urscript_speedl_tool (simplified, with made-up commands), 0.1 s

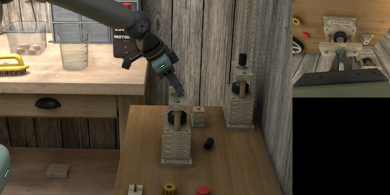R 89 533 1212, 52 85 5, -9 0 100, 13. Camera 748, 0 42 91, 100 1 0

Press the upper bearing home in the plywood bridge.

speedl(in_tool([-0.059, 0.004, -0.116, 0.00, 0.00, 0.00]), a=5)
rq_move(195)
